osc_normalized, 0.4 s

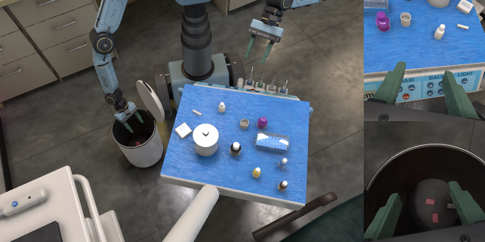R 333 -390 389, 42 32 -85, 67 -74 6, 66. L 412 160 895, 56 -46 -69, -63 -77 0, 51. Camera 1084 -141 1743, -48 0 -88, 14 99 -8

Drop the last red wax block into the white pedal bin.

[0.016, 0.006, 0.143, 0.024, -0.021, 0.000, -0.45, 0.000, 0.000, 0.000, 0.000, 0.000, 0.000, 0.08]
